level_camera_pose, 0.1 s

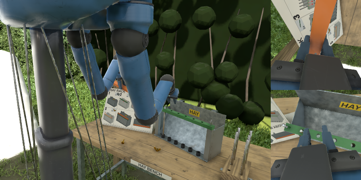R 248 397 1235, 29 72 63, 91 0 -42, 30. L -86 370 1471, 11 96 27, -74 25 -62, 30. Base. Camera 687, 1 26 97, 100 -3 0
R562599559529572563591500458030 L478593618511596527426525438030 B500500500

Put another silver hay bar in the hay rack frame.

R572599545536572559585500447030 L479592617511596527426526438000
